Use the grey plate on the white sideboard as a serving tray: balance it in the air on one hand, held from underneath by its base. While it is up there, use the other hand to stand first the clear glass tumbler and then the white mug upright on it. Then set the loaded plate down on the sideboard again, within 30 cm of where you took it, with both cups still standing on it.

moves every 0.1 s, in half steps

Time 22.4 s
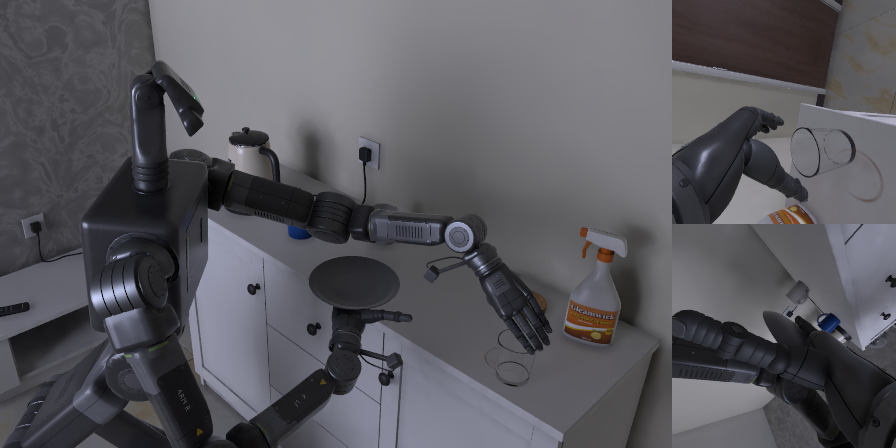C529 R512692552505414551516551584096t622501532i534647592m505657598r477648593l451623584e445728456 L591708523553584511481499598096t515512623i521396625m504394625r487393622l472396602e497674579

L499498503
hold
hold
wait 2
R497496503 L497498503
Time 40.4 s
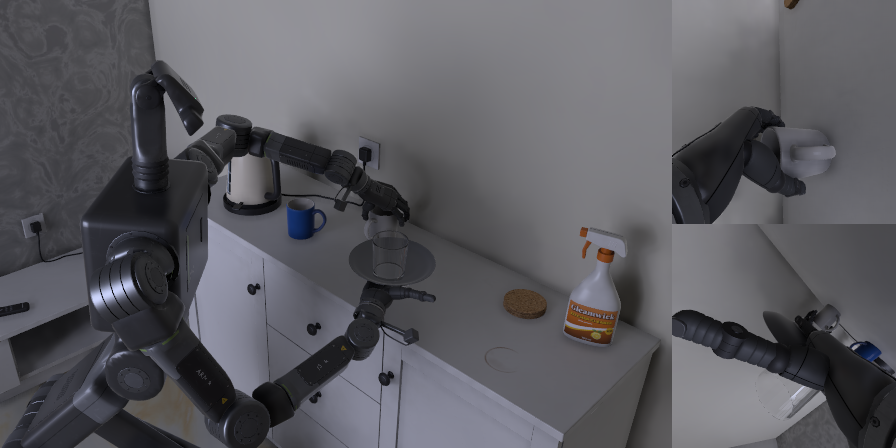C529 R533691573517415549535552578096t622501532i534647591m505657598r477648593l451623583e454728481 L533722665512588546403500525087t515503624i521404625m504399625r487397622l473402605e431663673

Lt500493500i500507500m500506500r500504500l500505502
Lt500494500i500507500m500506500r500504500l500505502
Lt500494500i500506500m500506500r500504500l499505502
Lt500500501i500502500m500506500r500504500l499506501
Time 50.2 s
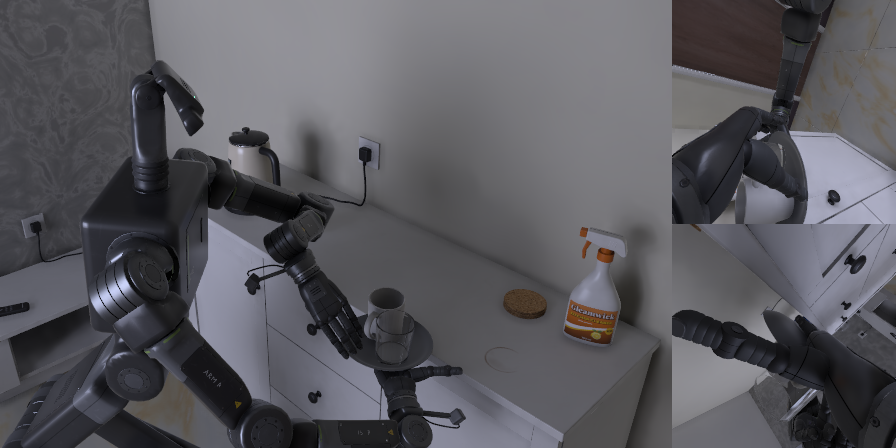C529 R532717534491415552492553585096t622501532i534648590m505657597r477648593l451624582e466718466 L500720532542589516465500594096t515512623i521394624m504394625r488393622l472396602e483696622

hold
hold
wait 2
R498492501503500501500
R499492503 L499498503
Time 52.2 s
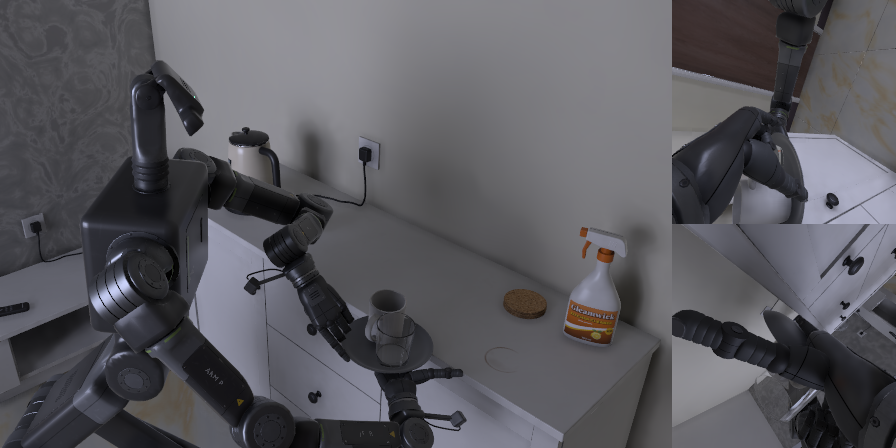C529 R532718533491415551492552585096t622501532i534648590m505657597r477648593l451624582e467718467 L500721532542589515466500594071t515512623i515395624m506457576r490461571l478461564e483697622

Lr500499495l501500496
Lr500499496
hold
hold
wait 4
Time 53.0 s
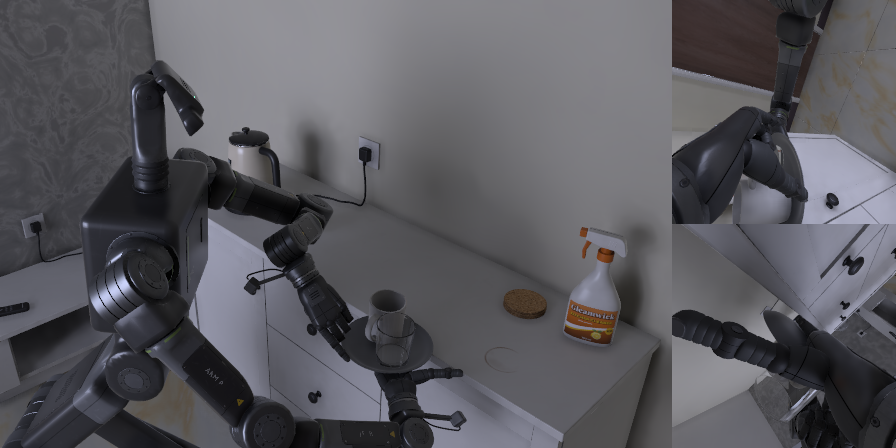C529 R532718533491415551492552585096t622501532i534648590m505657597r477648593l451624582e467718467 L500721532542589515466500594071t515512623i515395624m506457575r490460566l479461560e483697622

R498494501 L500506500
R499498503 L505516502
R499502503 L510534505
R499504503 L515546505e485510518
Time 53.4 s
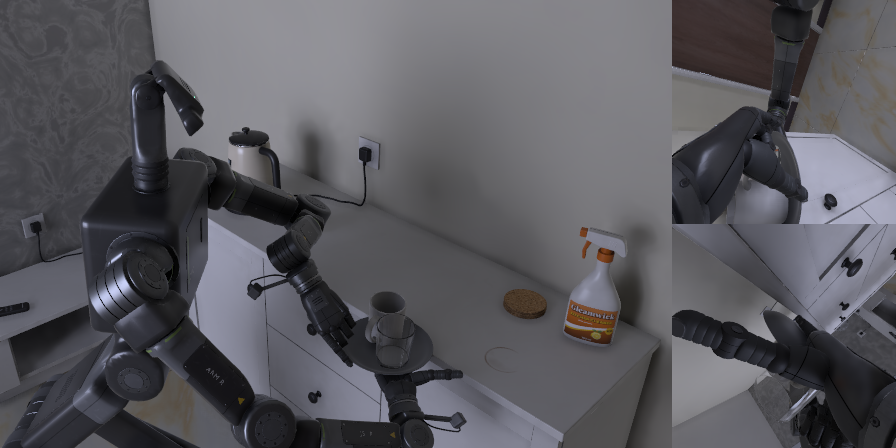C529 R532719534491415551492552585096t622501532i534648590m505657597r477648593l451624582e467717468 L501726532542590515466500594071t515512623i515395624m506457575r490460566l479461560e481698623

R499502503 L517546507
R499500503 L522536507
R499498503 L522522507
L522508509
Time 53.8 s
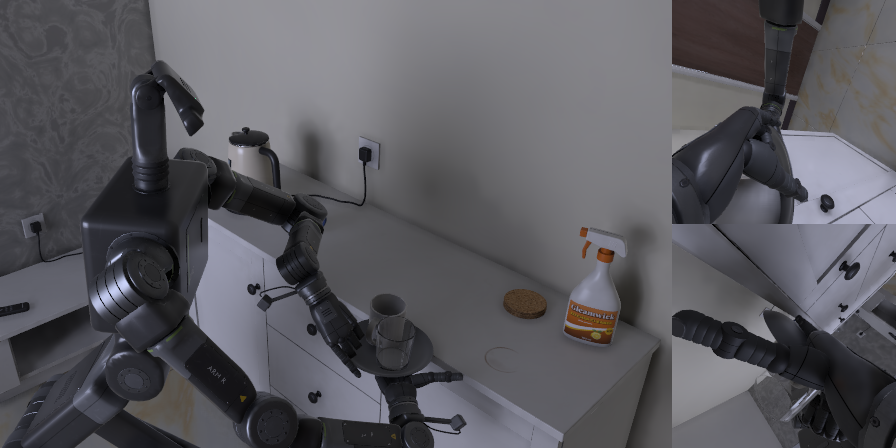C529 R533721534491415552492552585096t622501532i534648590m505657597r477648593l451624582e468717469 L506733534542590515466500594071t515512623i515395624m506457575r490460566l479461560e479699626

L526500512
L529496515
L533496516
L536498517t496499500
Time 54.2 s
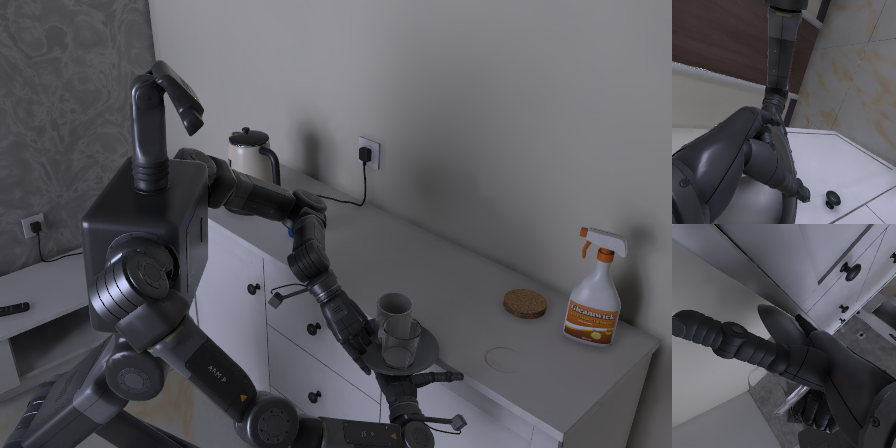C529 R533721534491415551493552585096t622501532i536649589m506658597r477648593l452623583e468717470 L512733536542590515466500594073t518513623i516394624m506457575r490460566l479461560e479697629

L540498518
L543496519499498498500t495499500
L543496519499496498500t495499500
L540496518500496500500t495498500i498501500
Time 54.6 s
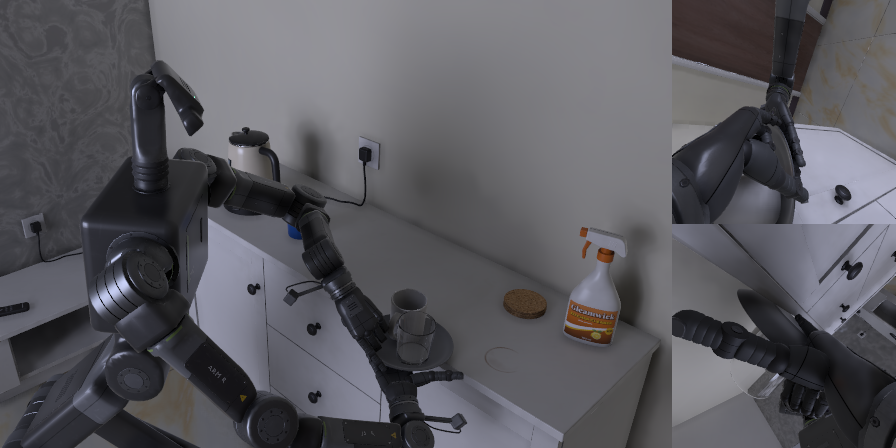C529 R533720534491415551493552585096t622501532i536648589m506658597r477648593l451622584e468717470 L520733540542590516465500594073t515513623i516394623m506457575r490460566l479461560e478695631

R495502498500498500500 L545496518500494500500
L545496518i498502500
L530496513499496498500
hold
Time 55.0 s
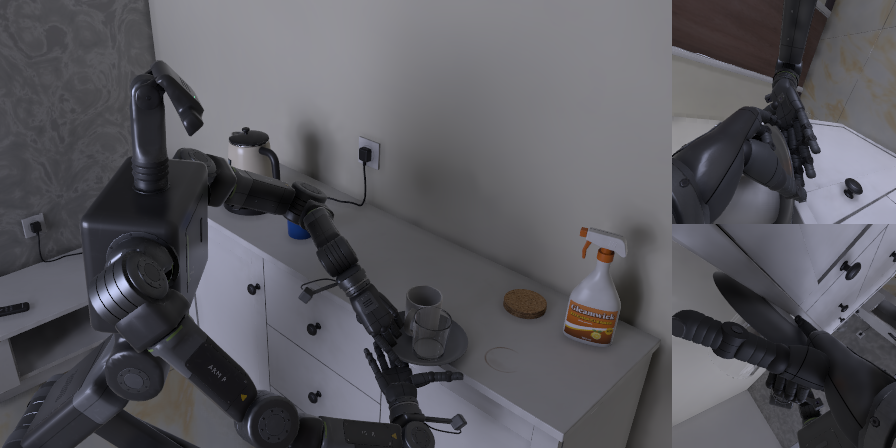C529 R533720534490415551492552585096t622501532i535647591m506657598r477648593l451622584e469717470 L527733543541590516462500593071t513512623i515394623m506457575r490460566l479461560e479693632

L500496500
L497498499t498499500i499502500
Lt499499500i499504501
Li499505501
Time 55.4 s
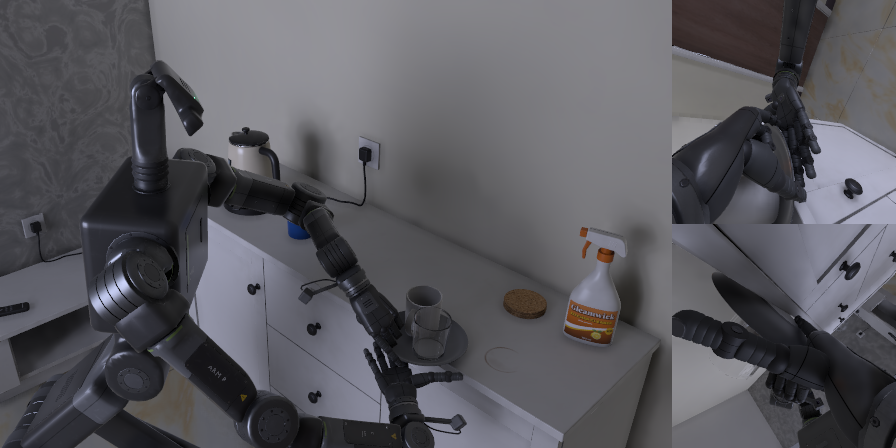C529 R533721534490415551492552585096t622501532i535647591m506657598r477648593l451622584e468717470 L527734542541589516462500593071t513512623i515396623m506457575r490460566l479461560e479694632

Lt500499500i499506502
Li499507502
Lt500499500i499508502
L508496506i499508502
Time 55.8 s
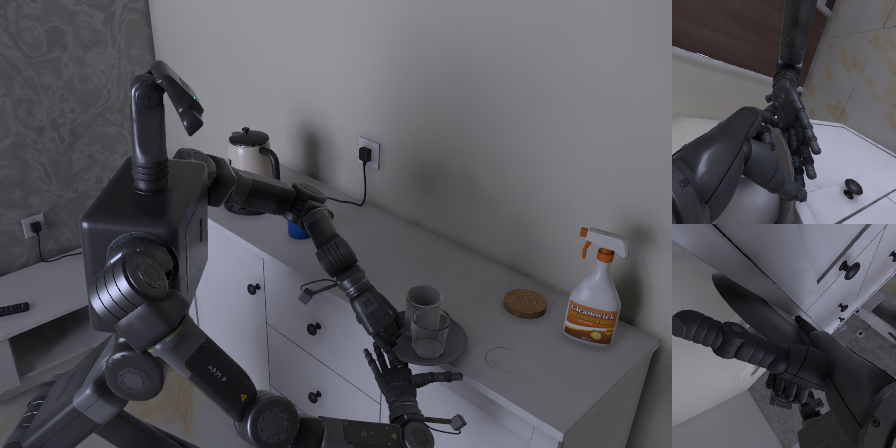C529 R533721534491415551492552585096t622501532i535648591m506657598r477648593l451622584e468717470 L527733542541590516463500593068t514512622i515401625m506457575r490460566l479461560e479694632

R497500497 L526494512500496500500t500499500i499507502
R491504493499502498500 L543494519500494500500t500497500i499507501
R487512488 L552494520500494500500t500496501
R485518486 L552494520500496500500t500496501i499503500
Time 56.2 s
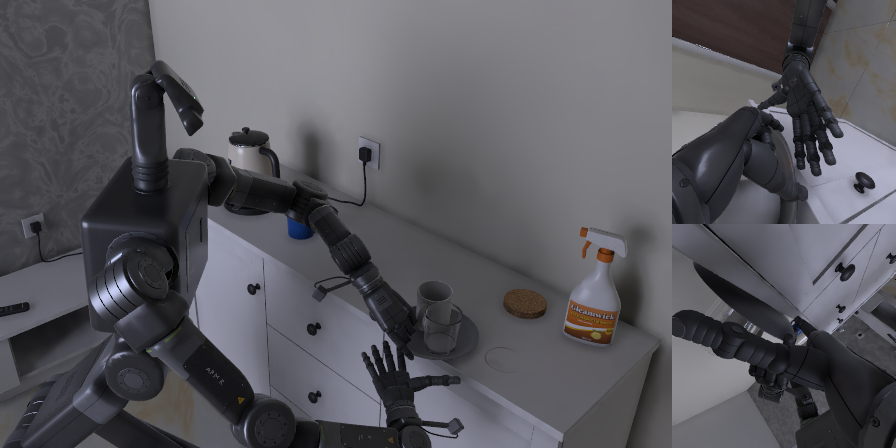C529 R531723532490415552493552585096t622501532i535646593m506657598r477648593l451622584e467718469 L536733546540590518460500591065t516511622i516406626m506457575r490460566l479461560e480692632

R484520485 L552494522t499496501
R482520485 L550496522499498498500
R482518485 L549496523i499501500
R485516486 L541496519t497498500
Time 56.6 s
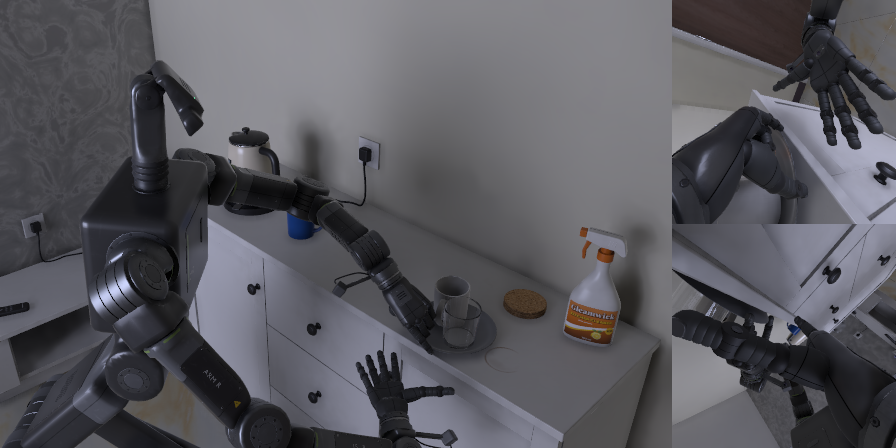C529 R528727529490415552493552585096t622501532i535646593m506657598r477648593l451622584e465719468 L546733550540590519458500591062t517508623i515405626m506457575r490460566l479461560e481690632

R488510491 L530496513t497499500
R492506494 L517496507t497499500
L505496502
hold
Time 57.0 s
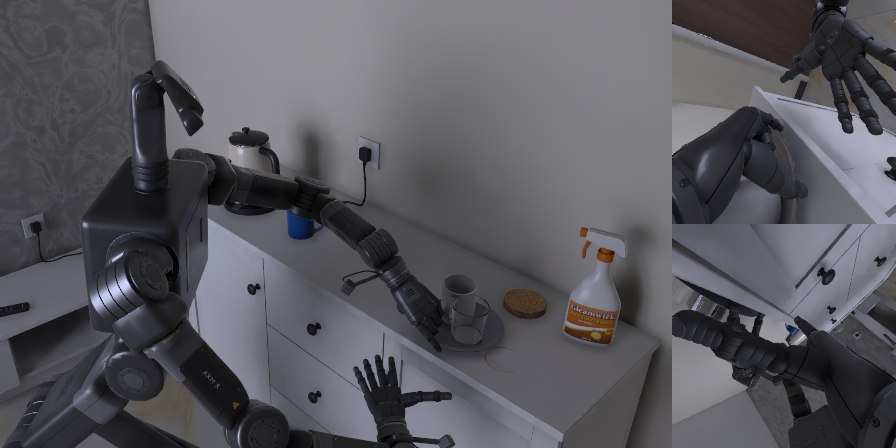C529 R527729528490415552493552585096t622501532i535646593m506657598r477648593l451622584e464720467 L549733552541590518458500591062t516508623i515405626m506457575r490460566l479461560e482689632

hold
Lt497499500
hold
hold
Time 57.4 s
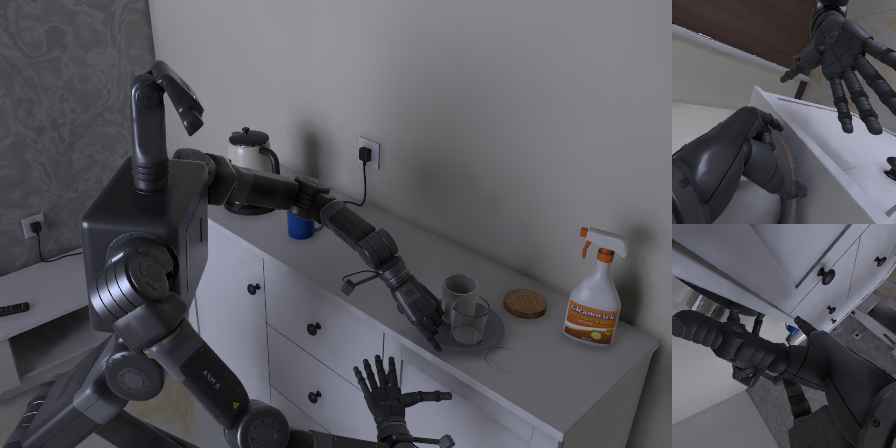C529 R527729528490415552493552585096t622501532i535646593m506657598r477648593l451622584e464720467 L549733552541589518458500591062t516508623i515405626m506457575r490460566l479461560e481689632

L493496498i500502501
L487492494
R495500498 L472484487
R491506493501500502500 L459474481t500502500i500493498
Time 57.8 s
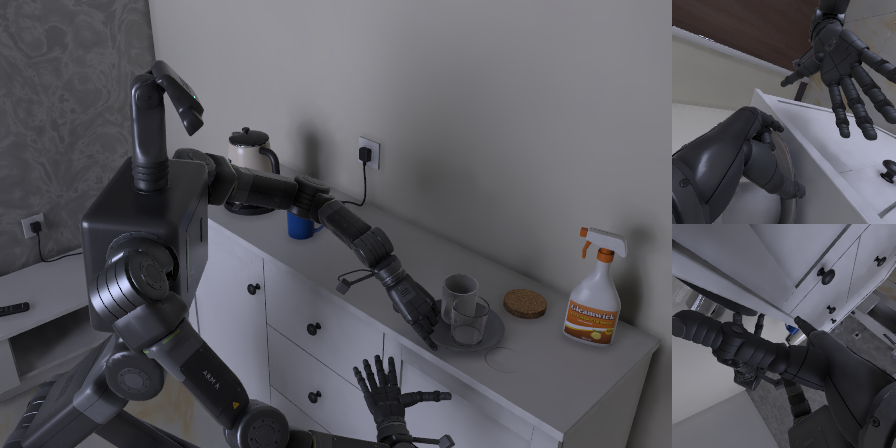C529 R527729528490415552493552585096t622501532i535646593m506657598r477648593l451622584e464720467 L546731550541589518458500591061t513508623i515407627m506457575r490460566l479461560e481689633

R485514486 L453458476t501504500i500489497
R478520480 L455442476i500490497e514478497
R478520480 L465446480t501502500i500494499
R484514485 L478462487t501501500
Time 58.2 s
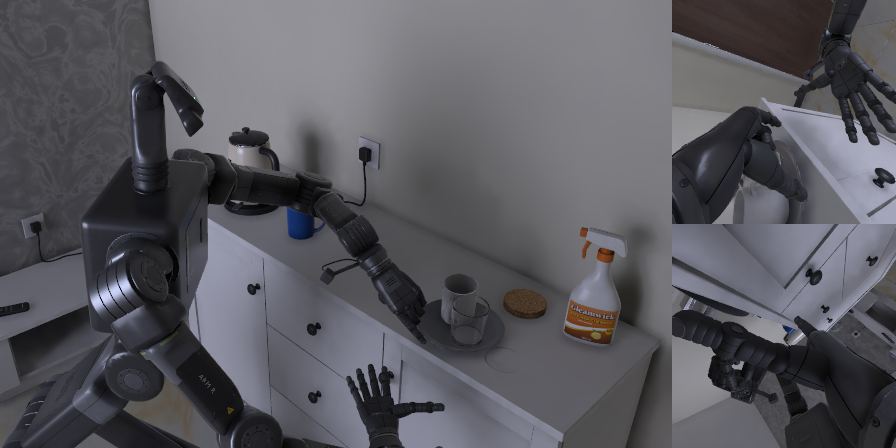C529 R523733525491415551492552585096t622501532i535646593m506657598r477648593l451622584e462721465 L538722546541589518458500591071t515512623i515395624m506457575r490460566l479461560e483686632

R491506493 L489478493
L495490498
R498498501
hold
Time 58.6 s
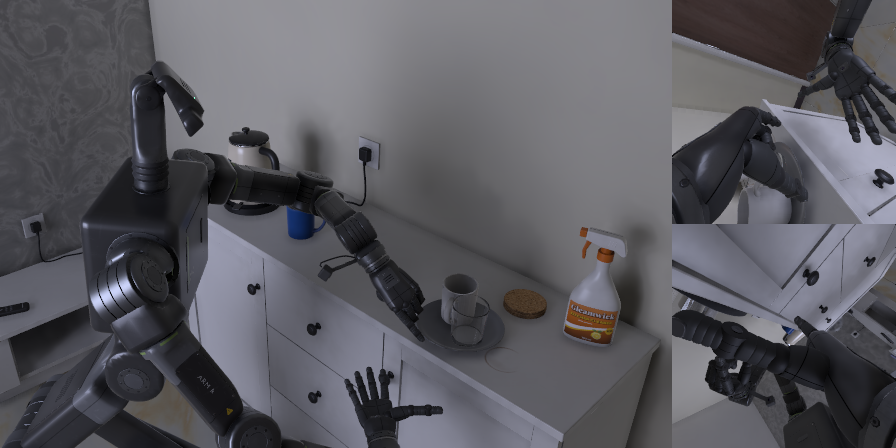C529 R522734524491415551492552585096t622501532i535646593m506657598r477648593l451622584e461722465 L537720546541589518458500591072t515512623i515394624m506457575r490460566l479461560e484685632

hold
hold
hold
hold
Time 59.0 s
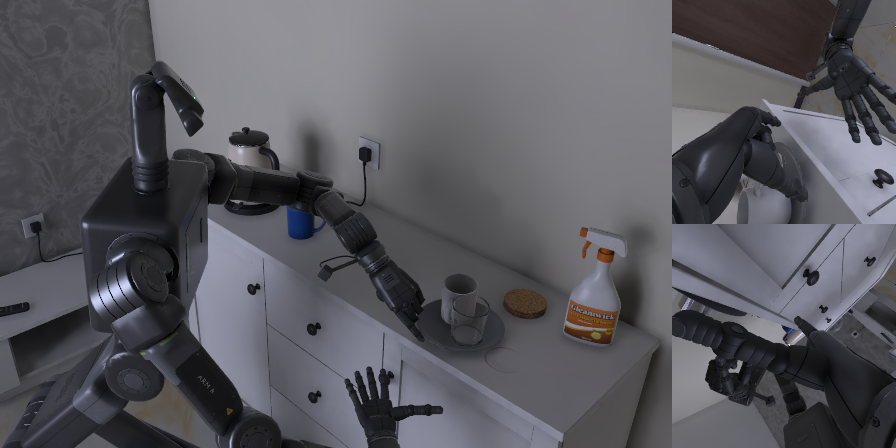C529 R522734524491415551492552585096t622501532i535646593m506657598r477648593l451622584e461722465 L537720546541589518458500591072t515512623i515394624m506457575r490460566l479461560e484685632

hold
hold
hold
hold
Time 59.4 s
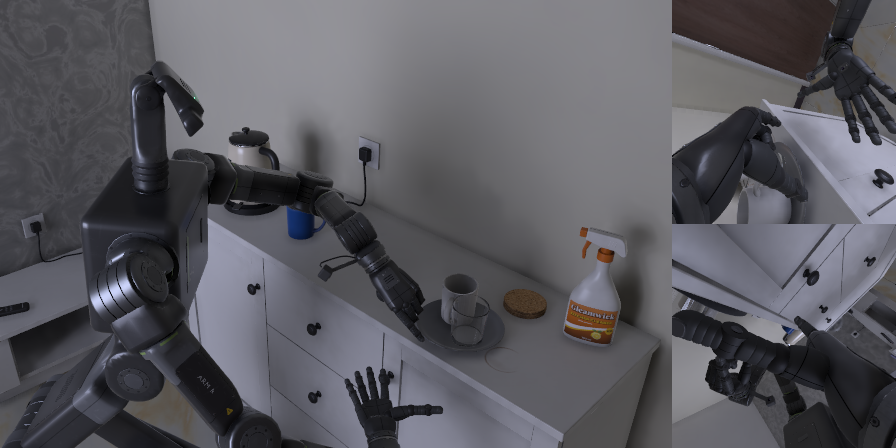C529 R522734524491415551492552585096t622501532i535646593m506657598r477648593l451622584e461722465 L537720546541589518458500591072t515512623i515394624m506457575r490460566l479461560e484685632

done
